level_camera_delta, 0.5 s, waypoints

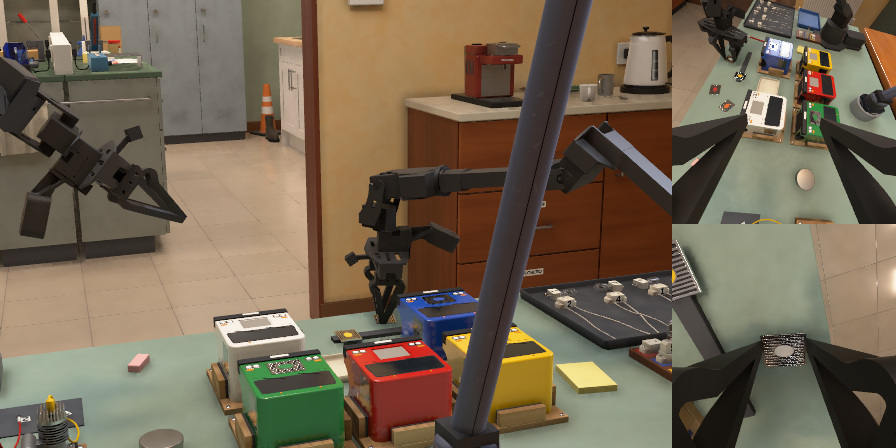R 65 482 1332, -2 100 0, -7 0 100, 39. L -201 244 1024, 73 66 19, 36 -13 -92, 66. Camera 494, 0 25 97, 100 2 0

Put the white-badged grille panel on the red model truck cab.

R502416490497478512499 L500500500
